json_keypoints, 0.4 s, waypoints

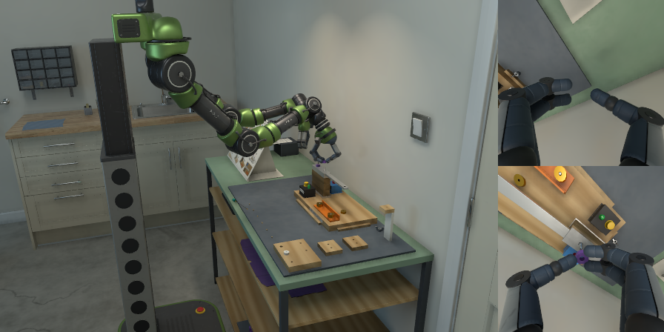R 692 -72 181, -1 1 -100, -70 71 1, 8, tips 0 -14 129, 12 12 131, -12 11 131. L 735 245 146, -3 -7 -100, 61 79 -7, 24, tips 0 22 130, 12 -20 131, -12 -20 130. Base. Camera -47 -1613 778, 24 91 -34, 96 -27 -3
{"right": {"points": [693.4, -73.7, 301.0, 702.2, -82.5, 180.8, 682.3, -62.4, 181.2], "thumb": [0.0, -13.8, 129.2], "index": [11.5, 12.1, 131.1], "middle": [-11.5, 11.1, 130.6]}, "left": {"points": [738.7, 253.9, 265.9, 748.8, 262.8, 144.6, 722.0, 227.7, 147.9], "thumb": [0.0, 21.5, 129.5], "index": [11.5, -19.8, 131.1], "middle": [-11.5, -19.8, 130.4]}, "base": [0.0, 0.0, 0.000]}

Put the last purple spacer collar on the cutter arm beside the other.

{"right": {"points": [695.7, -78.9, 286.1, 701.1, -82.7, 165.6, 683.7, -65.2, 166.8], "thumb": [0.0, -12.1, 128.2], "index": [11.5, 9.6, 129.9], "middle": [-11.5, 9.0, 129.5]}, "left": {"points": [739.0, 253.9, 265.7, 749.2, 263.0, 144.4, 722.1, 227.6, 147.7], "thumb": [0.0, 21.6, 129.5], "index": [11.5, -20.7, 131.0], "middle": [-11.5, -19.9, 130.3]}, "base": [0.0, -0.1, 0.000]}
